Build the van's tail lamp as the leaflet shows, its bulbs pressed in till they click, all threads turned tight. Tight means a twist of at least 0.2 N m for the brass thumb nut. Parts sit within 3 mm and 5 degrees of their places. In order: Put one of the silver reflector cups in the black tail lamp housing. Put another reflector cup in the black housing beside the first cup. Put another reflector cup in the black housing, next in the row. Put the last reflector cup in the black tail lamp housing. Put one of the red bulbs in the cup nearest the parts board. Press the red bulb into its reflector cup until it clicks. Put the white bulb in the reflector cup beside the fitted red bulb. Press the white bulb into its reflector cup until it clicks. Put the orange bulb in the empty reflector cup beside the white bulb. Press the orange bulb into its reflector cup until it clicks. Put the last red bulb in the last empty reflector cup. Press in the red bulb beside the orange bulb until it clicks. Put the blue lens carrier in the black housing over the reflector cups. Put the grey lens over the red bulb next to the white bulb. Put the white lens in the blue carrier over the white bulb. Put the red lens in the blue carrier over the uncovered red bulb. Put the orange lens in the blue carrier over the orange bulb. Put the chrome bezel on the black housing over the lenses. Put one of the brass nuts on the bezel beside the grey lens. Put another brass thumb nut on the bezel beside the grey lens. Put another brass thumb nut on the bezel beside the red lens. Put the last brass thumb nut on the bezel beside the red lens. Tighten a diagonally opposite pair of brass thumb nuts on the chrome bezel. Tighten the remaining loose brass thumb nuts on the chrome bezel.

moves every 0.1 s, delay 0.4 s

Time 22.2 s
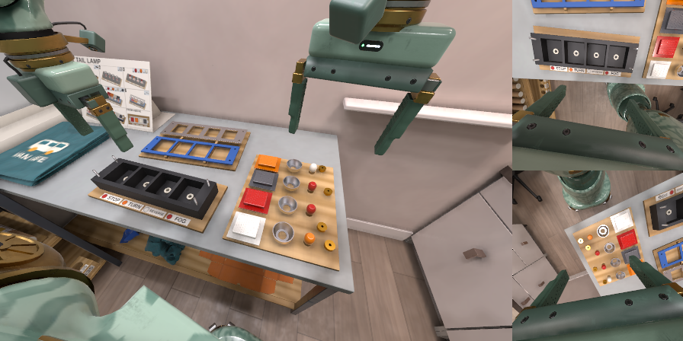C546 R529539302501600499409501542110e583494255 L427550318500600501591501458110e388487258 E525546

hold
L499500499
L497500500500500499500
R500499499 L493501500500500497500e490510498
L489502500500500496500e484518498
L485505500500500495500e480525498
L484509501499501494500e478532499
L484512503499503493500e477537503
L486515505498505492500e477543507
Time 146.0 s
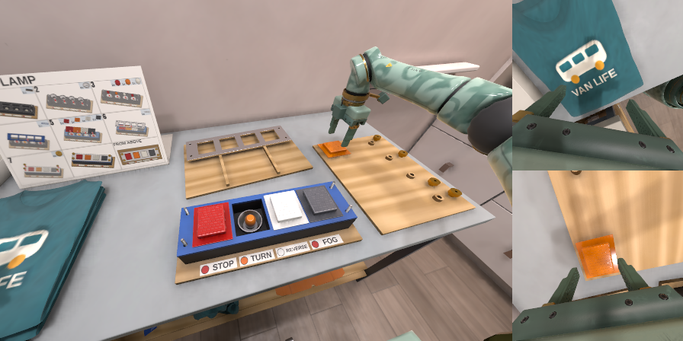C546 R570589374501600500525500403070e599536307 L376567266499600500589500455110e366539200 E486546

R500519498499500501500
R500516499
R501511499
R501506500501500500479
hold
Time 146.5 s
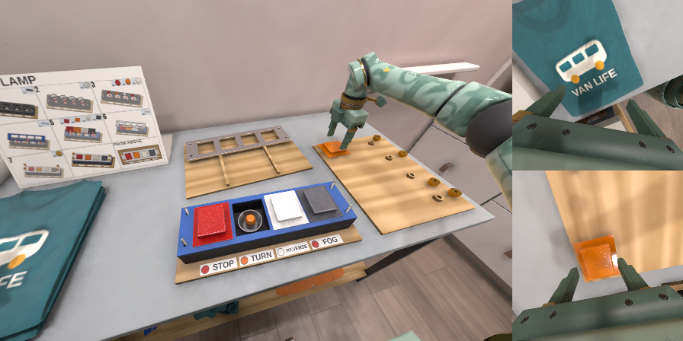C546 R570594373501600500525499403070e599539307 L376567266499600500589500455110e366539200 E486546

hold
hold
R500497499500500500492
R499484498
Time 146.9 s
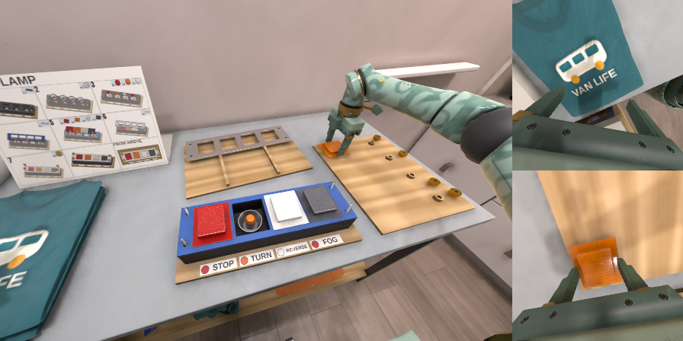C546 R570598373500600499525499403055e600541307 L376567266499600500589500455110e366539201 E486546

R496469496
R487459486
R477456476500498500500
R471464470499490500500
R468476467499481500500
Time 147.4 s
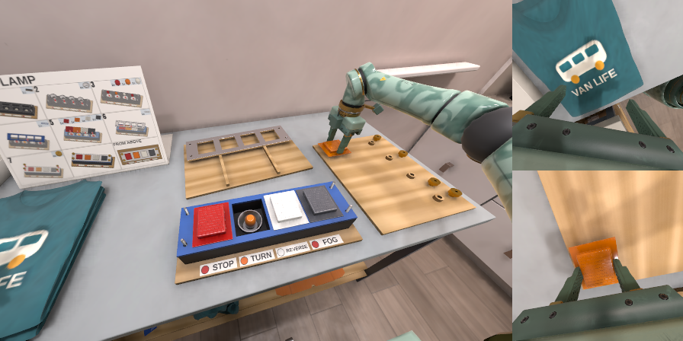C546 R570594373500600500525500403055e600538306 L376567266499600500589500455110e366539200 E486546

R465484464499474500500
R462488461499470500500
R459491458499469500500
R457494456499469500500
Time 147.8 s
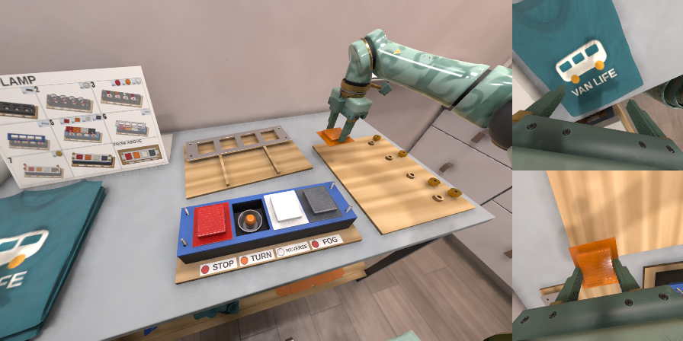C546 R560577363500600500534500406055e603531304 L376567266499600500589500455110e366539201 E486546

R456497454499470500500
R456499454499472501500
R455499454499473501500
R456500455499474501500
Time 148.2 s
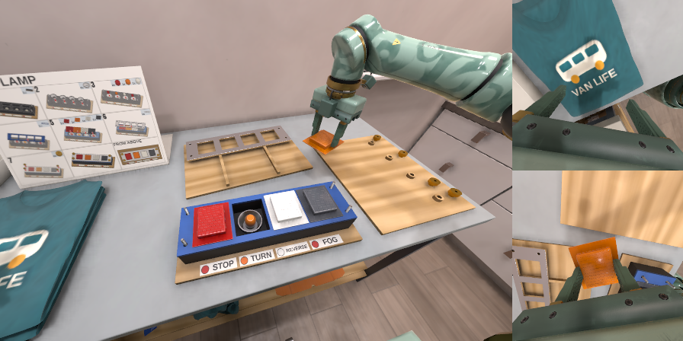C546 R543573346501600500571499430055e602528305 L376567266499600500589500455110e366539200 E486546

R455500454499474501500
R455500454499474500500
R455500454500473500500
R458501456500474501500
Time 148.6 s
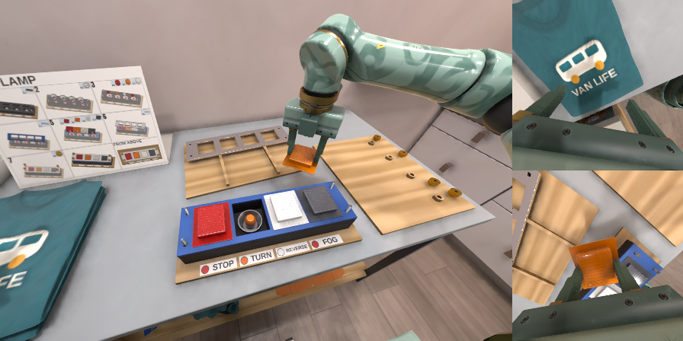C546 R525572326501600500593499464055e593527309 L376567266499600500589500455110e366539201 E486546

R466505464499479501500
R475509474499485501500
R486511485499492501500
R495510494
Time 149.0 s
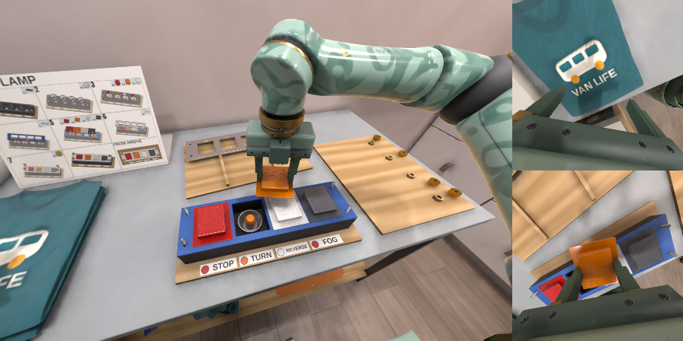C546 R506572307502600501600498503055e575525314 L376567266499600500589500455110e366539201 E486546

R499506498
R500503499
hold
hold
